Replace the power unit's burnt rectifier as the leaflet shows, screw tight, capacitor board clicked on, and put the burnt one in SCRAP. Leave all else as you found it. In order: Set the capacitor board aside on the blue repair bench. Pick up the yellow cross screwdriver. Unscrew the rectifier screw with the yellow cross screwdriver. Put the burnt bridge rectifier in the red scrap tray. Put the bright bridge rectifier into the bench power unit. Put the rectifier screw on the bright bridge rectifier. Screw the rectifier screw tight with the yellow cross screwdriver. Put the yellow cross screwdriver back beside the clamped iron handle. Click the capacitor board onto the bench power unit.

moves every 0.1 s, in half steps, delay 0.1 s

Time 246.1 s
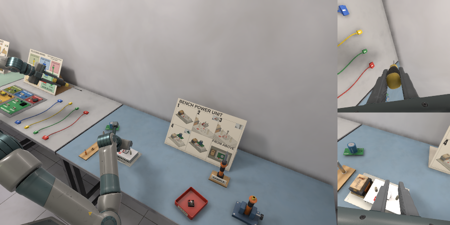C535 R457711467515570570598499481024e455692340 L332671562564562544541423549029e208613511

R526486496500460503500
R516490497500474500500
R507494496500486500500
hold
hold
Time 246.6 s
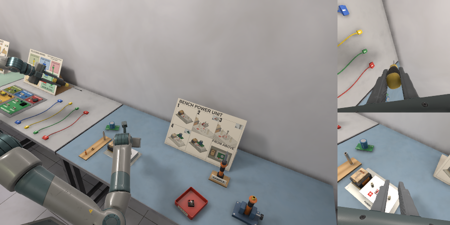C535 R460710467501571571600500499024e460682337 L332671562564562544541423549029e208613511

hold
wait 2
B499496500
B496488500
R500498497 B493478501
B490469501
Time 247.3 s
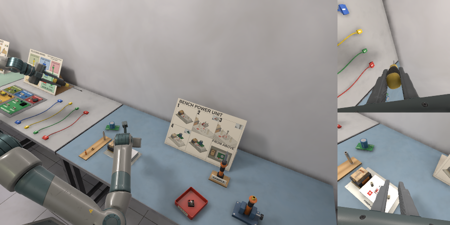C535 R461709466501571570600500499024e461682335 L333671561565562544541423549029e209613509

B487461501
B484454500
B482448500
B481443501
B480438501
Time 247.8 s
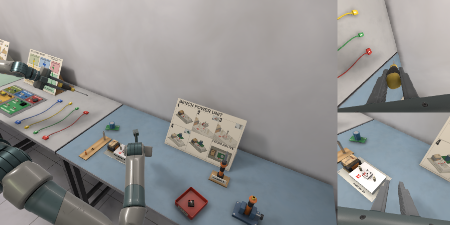C535 R480709448501571571600500499024e483682316 L352671543564562544541423549029e230613489

B479434501
B478433501
B477432501
B477433501
B478434501
